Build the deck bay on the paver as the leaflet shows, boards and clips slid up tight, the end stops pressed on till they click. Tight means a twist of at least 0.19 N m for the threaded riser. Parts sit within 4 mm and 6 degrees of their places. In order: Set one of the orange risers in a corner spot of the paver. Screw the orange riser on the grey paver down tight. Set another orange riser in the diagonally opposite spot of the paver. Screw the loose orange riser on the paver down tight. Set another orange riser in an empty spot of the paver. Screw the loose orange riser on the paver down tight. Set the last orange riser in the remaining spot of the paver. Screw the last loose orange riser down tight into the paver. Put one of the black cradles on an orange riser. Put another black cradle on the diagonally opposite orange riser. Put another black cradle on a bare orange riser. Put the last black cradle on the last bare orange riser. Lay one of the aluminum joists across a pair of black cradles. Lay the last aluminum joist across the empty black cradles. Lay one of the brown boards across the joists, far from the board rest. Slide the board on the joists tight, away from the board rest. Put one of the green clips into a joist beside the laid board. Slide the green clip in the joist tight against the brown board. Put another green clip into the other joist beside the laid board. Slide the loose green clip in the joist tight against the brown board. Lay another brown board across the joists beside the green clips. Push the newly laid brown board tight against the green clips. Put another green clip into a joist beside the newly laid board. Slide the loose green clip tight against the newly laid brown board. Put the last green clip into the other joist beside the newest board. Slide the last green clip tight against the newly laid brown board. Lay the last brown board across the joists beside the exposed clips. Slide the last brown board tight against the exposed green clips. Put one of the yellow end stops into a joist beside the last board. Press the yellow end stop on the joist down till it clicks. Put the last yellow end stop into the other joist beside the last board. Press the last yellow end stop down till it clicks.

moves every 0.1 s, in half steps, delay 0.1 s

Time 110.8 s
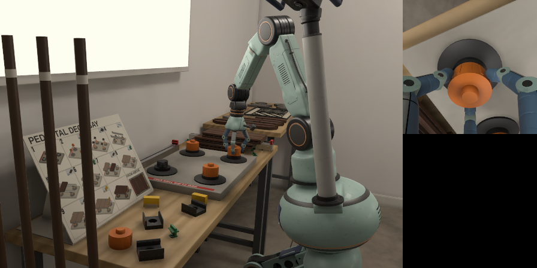C513 R537608651500600500400500490052t500466646i529517646m470518646e561483595

R500500500500612500500
R502500501500610500500
R502500501500610500500m515489494
R500500500499610502500
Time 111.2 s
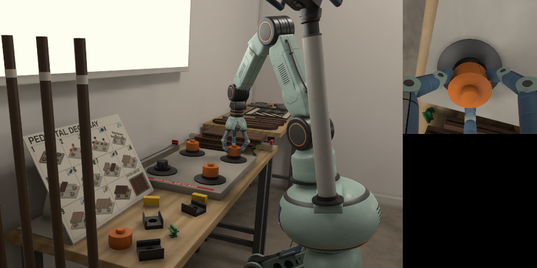C513 R537609651500600500427500568052t500466646i529517646m471518646e561483595

R500500500499610502500
R502500501500610500500
R502500501500612500500
R502500501500610500500
